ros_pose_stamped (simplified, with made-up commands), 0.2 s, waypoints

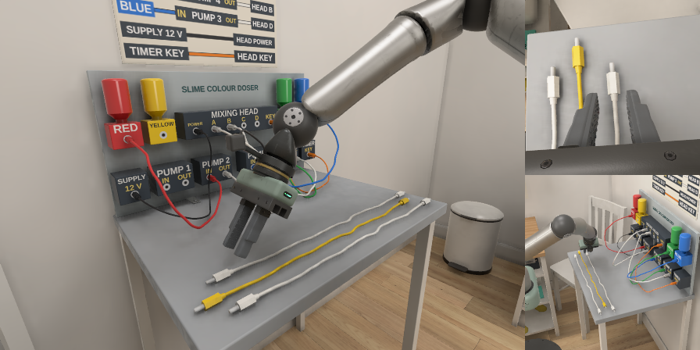R 476 217 52, 1 59 -81, 100 -2 0, 26. Camera 127 422 287, 77 -58 -28, -61 -79 -4
pose: {position: {x: 0.4755, y: 0.2168, z: 0.0516}, orientation: {x: -0.681, y: -0.665, z: -0.219, w: 0.216}}
gripper: {position: 0.0265}

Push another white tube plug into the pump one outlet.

pose: {position: {x: 0.4770, y: 0.2275, z: 0.0379}, orientation: {x: -0.681, y: -0.665, z: -0.219, w: 0.216}}
